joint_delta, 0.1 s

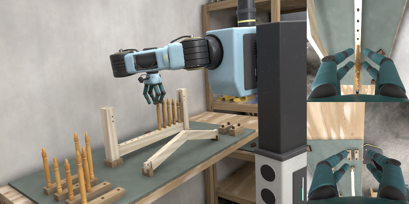R joints 89 88 -75 121 -83 103 19, 372 -371 312, 0 0 -100, -97 -26 0, 43, tips 19 -30 131, 19 30 131, -19 30 131, -19 -30 131. L joints 84 38 -83 95 -94 94 71, 496 144 238, 0 0 -100, 97 25 0, 19, tips 19 18 131, 19 -17 131, -19 -18 132, -19 18 131. Torso joints 749. Base. Camera -686 858 485, 84 -50 -18, -52 -85 -8

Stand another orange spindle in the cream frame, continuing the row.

R500500500501500500500501t500500500i500501500m500501500r500499500 L527524521520527535497506t500502500i500496500m500497500r500503500 B500500500
